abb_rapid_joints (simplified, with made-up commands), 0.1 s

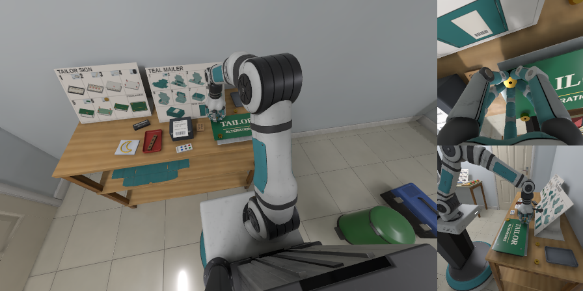R joints -7 27 95 0 59 170, 615 66 868, 0 0 -100, -96 -29 0, 18, tips 0 -17 146, 17 -8 146, 11 13 146, -8 14 146, -16 -3 147. Torso joints 533. Base. Head -11 55. Camera 12 173 1468, 56 -11 -82, -20 -98 0
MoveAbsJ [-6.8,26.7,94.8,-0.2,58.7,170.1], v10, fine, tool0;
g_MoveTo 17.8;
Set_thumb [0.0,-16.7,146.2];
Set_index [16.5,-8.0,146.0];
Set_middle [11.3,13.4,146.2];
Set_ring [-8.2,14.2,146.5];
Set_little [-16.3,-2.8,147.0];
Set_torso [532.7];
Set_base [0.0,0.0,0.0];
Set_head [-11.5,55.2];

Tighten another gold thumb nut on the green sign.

MoveAbsJ [-6.7,26.8,94.6,-0.3,58.8,170.7], v10, fine, tool0;
g_MoveTo 4.6;
Set_thumb [0.0,-9.0,142.6];
Set_index [7.0,-1.3,140.7];
Set_middle [3.6,5.1,140.7];
Set_ring [-3.9,3.4,140.7];
Set_little [-2.7,-3.4,140.6];
Set_base [0.1,0.0,0.0];
